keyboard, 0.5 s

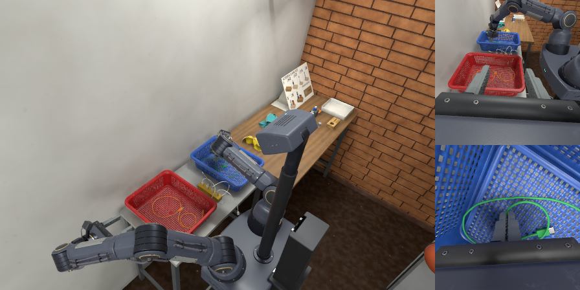R 67 1324 1372, -16 98 13, 98 17 -5, 2. L -303 984 642, 60 26 76, 78 3 -63, 60. Base. Camera 2157, 4 66 75, 100 -6 0

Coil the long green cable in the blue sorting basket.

R> d4 f3 w2 z20
